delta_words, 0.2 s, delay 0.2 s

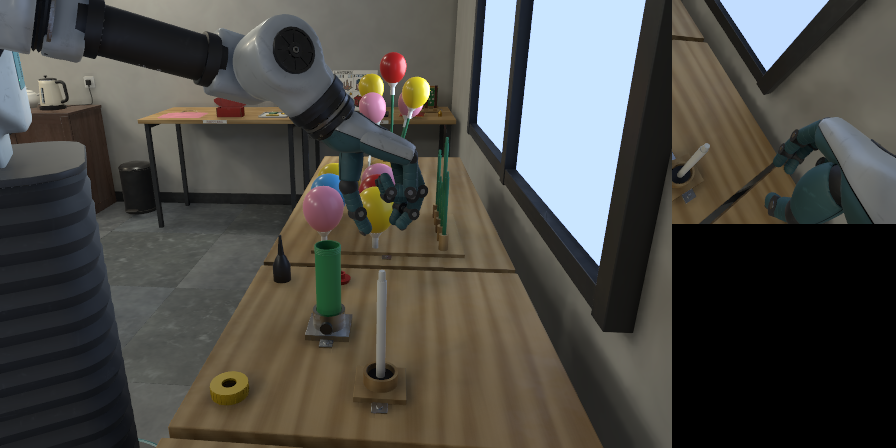R 52 212 588, 9 100 -4, 94 -7 35, 28, tips 15 25 124, 23 68 125, 6 68 125, -10 40 66, -22 39 60. Base. Camera 524, -1 35 94, 100 2 0

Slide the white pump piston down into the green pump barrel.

R left 4 down 23 near 11 cw 1 open 1t500499500i501501500m500500500r500500500l500500500 B500500500
